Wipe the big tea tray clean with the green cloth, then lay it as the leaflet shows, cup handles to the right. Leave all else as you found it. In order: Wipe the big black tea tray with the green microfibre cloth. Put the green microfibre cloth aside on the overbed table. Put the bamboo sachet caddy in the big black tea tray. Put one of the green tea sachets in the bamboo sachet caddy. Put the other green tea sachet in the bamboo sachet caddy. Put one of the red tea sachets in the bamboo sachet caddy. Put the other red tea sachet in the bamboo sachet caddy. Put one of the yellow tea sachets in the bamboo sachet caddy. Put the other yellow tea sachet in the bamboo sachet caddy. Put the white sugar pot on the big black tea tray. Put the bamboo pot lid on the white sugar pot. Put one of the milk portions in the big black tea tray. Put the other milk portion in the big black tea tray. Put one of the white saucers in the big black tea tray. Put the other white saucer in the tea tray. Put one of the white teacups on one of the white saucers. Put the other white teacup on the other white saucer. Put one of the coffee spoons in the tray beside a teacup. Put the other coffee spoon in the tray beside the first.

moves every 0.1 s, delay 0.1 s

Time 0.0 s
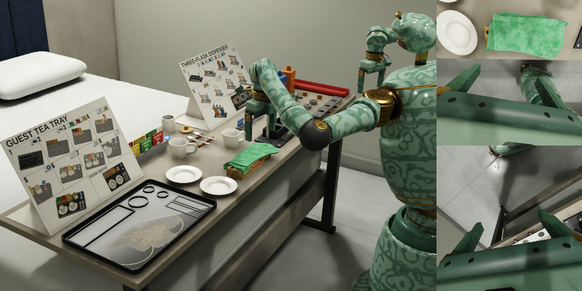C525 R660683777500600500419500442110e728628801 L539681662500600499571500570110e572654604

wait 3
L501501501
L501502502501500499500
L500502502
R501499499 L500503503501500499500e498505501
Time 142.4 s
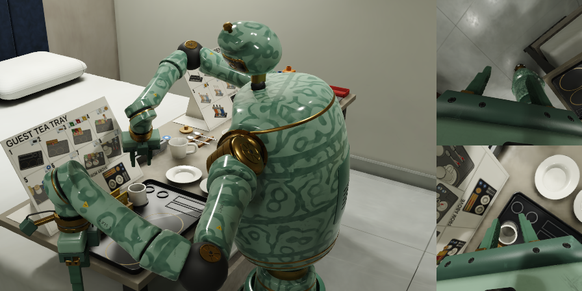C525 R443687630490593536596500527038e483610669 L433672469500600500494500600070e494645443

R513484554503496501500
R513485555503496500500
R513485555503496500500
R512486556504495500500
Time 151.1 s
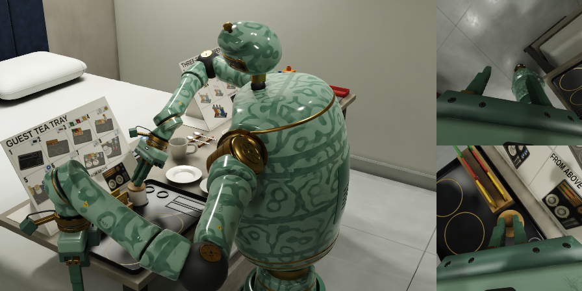C525 R439700612454582468443500582015e495629690 L433672469500600500494500600070e494645443

R500500500500500500513
R500500500
hold
hold
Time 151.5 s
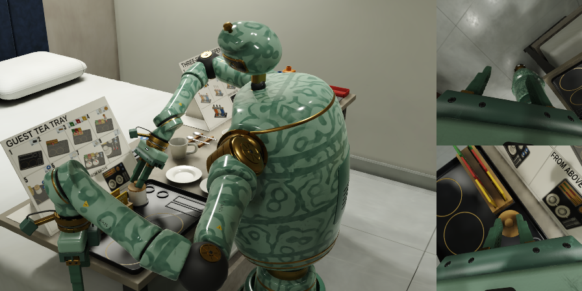C525 R439701612454583468443500582028e495629690 L433672469500600500494500600070e494645443

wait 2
R500487500
R501475502
R502470512501499499500e513475509
R504473525501497498528e522476515
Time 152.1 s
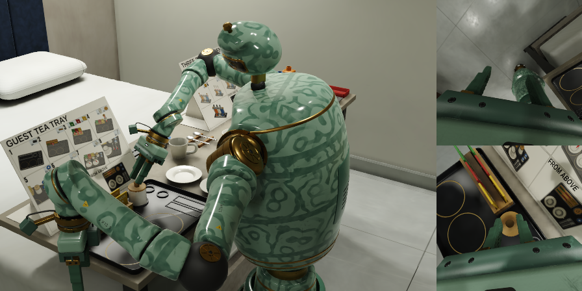C525 R439694612454583468442500582028e497623691 L433672469500600500494500600070e494644443

R505483539501496498500e529483519
R506494549502495498500
R507501553502495497500
R507504553502494497500
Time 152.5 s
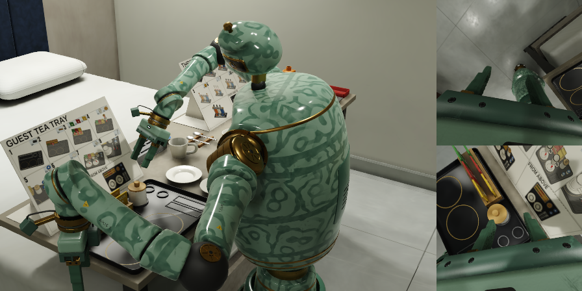C525 R441688630458585467438500578056e511619700 L433672469500600500494500600070e495644443

R507507553503494497500
R507507553503495497500
R507507553503495497500
R507507553503494497500
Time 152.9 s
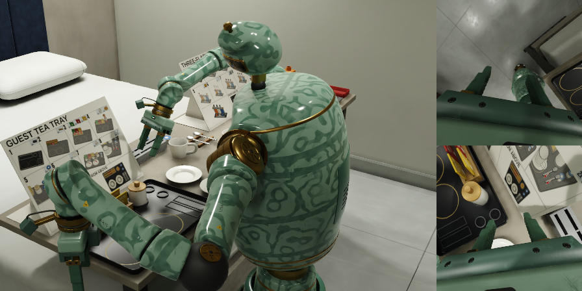C525 R443691652464587467432500573056e524622707 L433672469500600500494500600070e495645443

R507507553503494497500
R507507552503494497500
R507507552503494498500e511501503
R507507553503495498500
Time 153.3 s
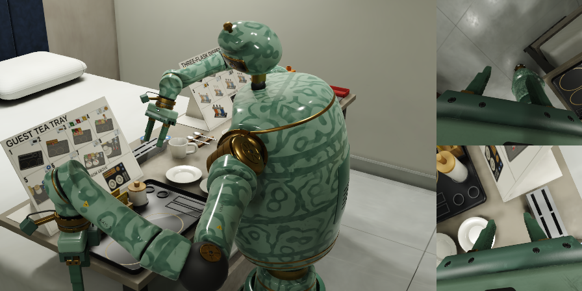C525 R446694675471590467426500567056e531624709 L433672469500600500494500600070e495644443

R507507553503495498500
R507507553503494497500
R507507553504494497500
R506508552504495498500
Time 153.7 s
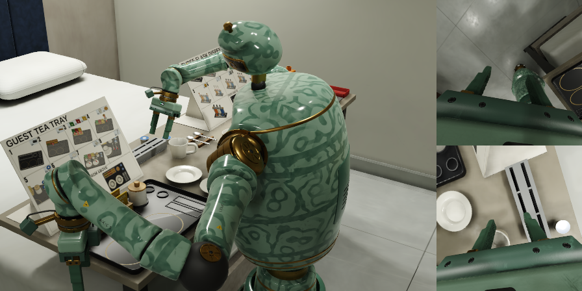C525 R449697697476592468420501560056e531626709 L433672469500600500494500600070e495644443

R506511550503495498500
R506512546503495498500
R504513534503496499500
R502513522503498499500
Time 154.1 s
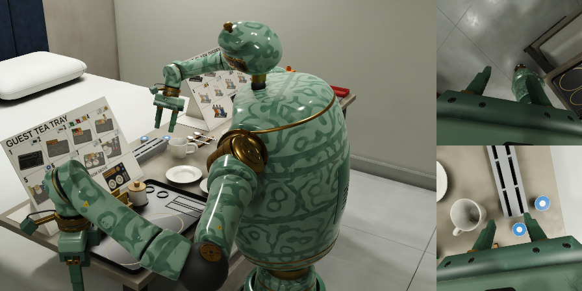C525 R451702718481593470416501555056e526630708 L433672469500600500494500600070e495644443

R501509510
hold
hold
hold
